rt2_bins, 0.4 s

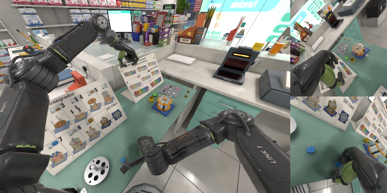R 297 67 -1, 0 0 -100, 86 50 0, 20, tips 17 23 107, 17 72 108, 6 44 74, -10 40 66, -21 39 60. L 604 202 320, 0 -1 -100, -64 77 0, 16, tips 17 -25 107, 17 -69 108, 7 -44 74, -10 -41 66, -21 -39 60. Base. Camera 107 18 551, 74 14 -65, 19 -98 0

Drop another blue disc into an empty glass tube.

0 128 128 128 128 128 128 222 128 133 128 128 126 127 128 128 128 128 128 128 128 128 128 128 128 128 128 128 128 211 128 128 128 128 128 128 128 128 128 128 128 128 128 128 128 128 128 128
